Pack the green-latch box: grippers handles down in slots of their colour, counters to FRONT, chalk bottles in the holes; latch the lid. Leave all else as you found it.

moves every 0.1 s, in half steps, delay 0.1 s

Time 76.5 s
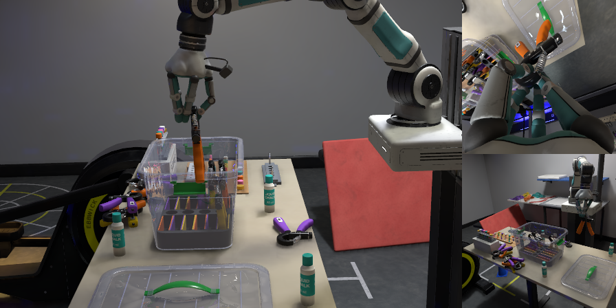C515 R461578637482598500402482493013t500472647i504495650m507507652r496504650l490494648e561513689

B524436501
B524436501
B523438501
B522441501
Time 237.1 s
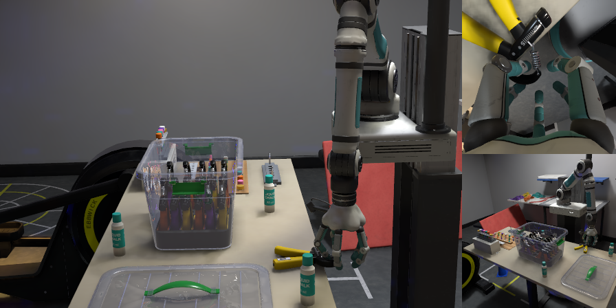C515 R560679645500600500600500490042t500470644i527491644m517523644r484522644l474492644e569517669

Rt500501500i498500500m499498500r501499500l502500500
Rt500496503i506498503m503505503r496506503l493498503
Rt500498501m502503501
R500498502500502500500t500500501i501500501m500500501r500500501l499500501
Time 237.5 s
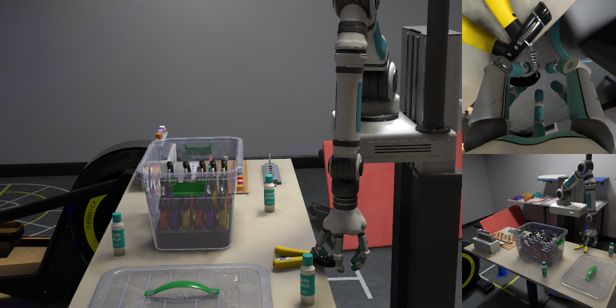C515 R560679645500600500600500491049t500467647i531490646m519526646r481526646l469490646e569518669

Rt500504500i496502500m497496500r502496500l504501500
Rt500505500m497496500r503496500
Rt500505500i495501500m497496500r503496500l505501500
Rt500505500i495501500m497496500r503496500l504501500
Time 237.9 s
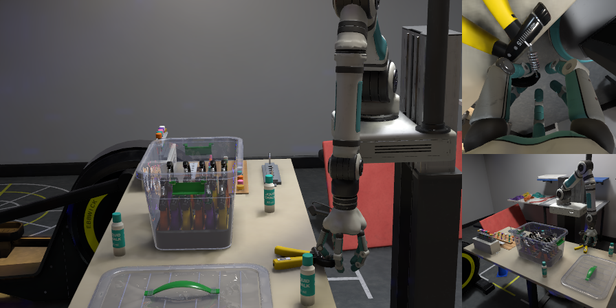C515 R560679645500600500599500490039t500472647i527491647m516523647r484522647l473491646e569518669

Rt500505500i495501500m497496500r503496500l504501500
Rt500500499i495502500m497496500r503496500l504501500
Rt500498500i495502500m497496500r503496500l504501500
Ri495502500m497496500r503496500l504502500
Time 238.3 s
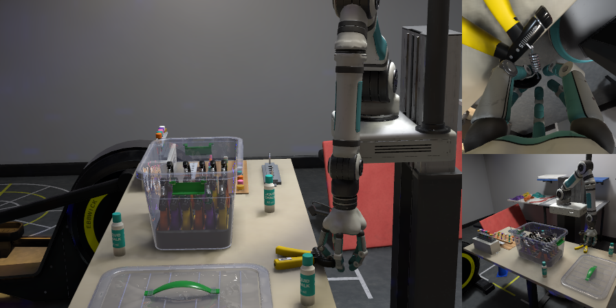C515 R560679645500600500599500490031t500473646i521493647m513518647r487518647l478493647e569518669

Ri495502500m497495500r503496500l505502500
Ri495502500m497495500r503496500l505502500
Ri495502500m497495500r503495500l505501500
Ri494502500m496495500r503495500l505501500
